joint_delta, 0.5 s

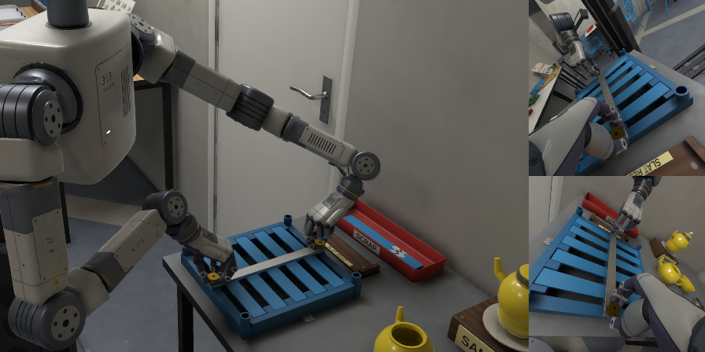R joints 5 15 -67 116 -17 -79 48, 310 51 819, 0 0 -100, 94 35 0, 19, tips 11 28 124, 24 63 125, 6 61 125, -10 43 56, -22 42 51. L joints 53 28 -61 47 90 -98 -128, 529 251 820, -1 -1 -100, 77 64 -1, 17, tips 19 -30 124, 24 -60 125, 6 -65 126, -10 -43 56, -22 -42 51. Torso joints 788. Base. Camera 569 -1024 1663, -13 88 -47, 98 17 5

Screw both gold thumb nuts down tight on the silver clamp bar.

R499496499499497500504533t503484500i500515500m500521500r500498506l500499503 L502497501500500503500535t497519500i500477500m500485499r500503504l500501503 B500500500
